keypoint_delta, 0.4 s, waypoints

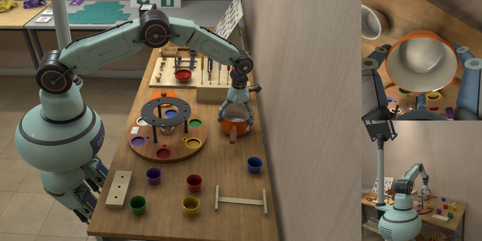R 208 814 1059, -1 100 0, -22 0 -98, 127, tips 0 -72 146, 62 36 146, -62 36 146. Base. Camera 882, -2 62 79, 100 3 0

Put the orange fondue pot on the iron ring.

R500499500496500483504500517t500527504i463479501m537478501
